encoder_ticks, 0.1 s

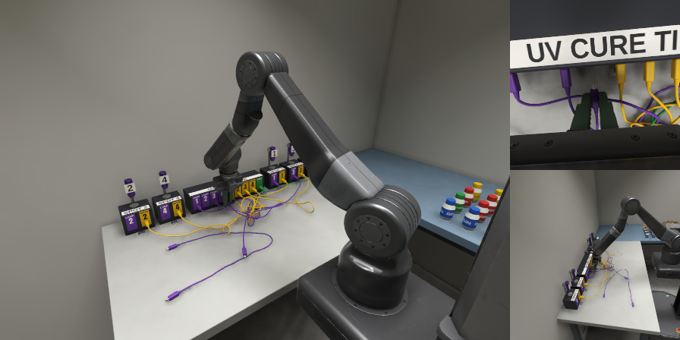R joints -14 57 77 -4 36 17, 663 75 47, 18 0 -98, 0 -100 0, 11. Torso joints 495. Base. Camera -173 452 585, 78 -48 -40, -53 -85 -2
1887,2699,2922,1998,2456,2245,11,495,0,0,2048

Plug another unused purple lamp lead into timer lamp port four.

1888,2701,2916,1998,2460,2243,0,495,0,0,2048
